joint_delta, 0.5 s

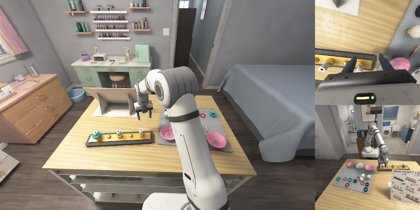R joints -27 34 91 0 55 9, 577 259 943, -1 -1 -100, 30 -95 0, 68. Torso joints 471. Base. Camera 9 153 1514, 78 2 -63, 3 -100 0

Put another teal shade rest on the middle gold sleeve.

R626500500495496330500 B500500500
